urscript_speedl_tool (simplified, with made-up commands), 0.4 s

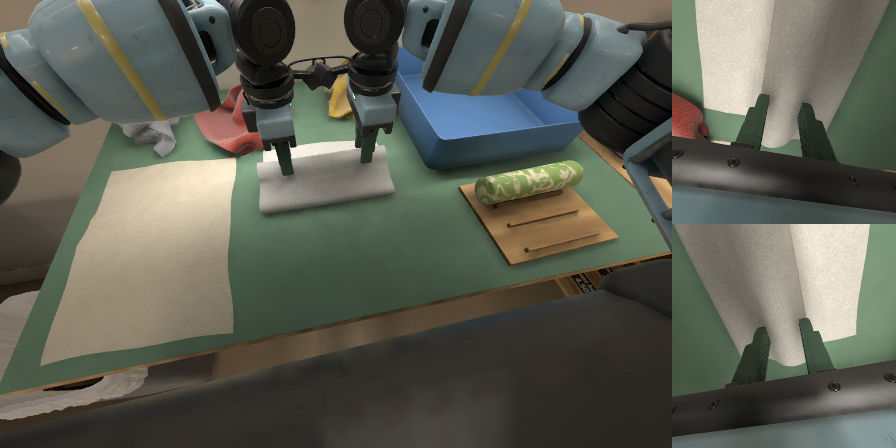R 52 325 372, 0 100 1, -20 0 98, 32. L -91 325 340, 0 100 0, 20 0 -98, 32. Base. Head -12 58. Camera 384, 0 85 53, 100 0 0

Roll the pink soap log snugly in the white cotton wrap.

right: speedl(in_tool([0.000, 0.005, 0.002, 0.00, 0.00, 0.00]), a=5)
right: rq_move(181)
left: speedl(in_tool([0.000, -0.004, 0.000, 0.00, 0.00, 0.00]), a=5)
left: rq_move(182)
set_base([0.000, 0.000, 0.000])
set_head([0.00, 0.00])
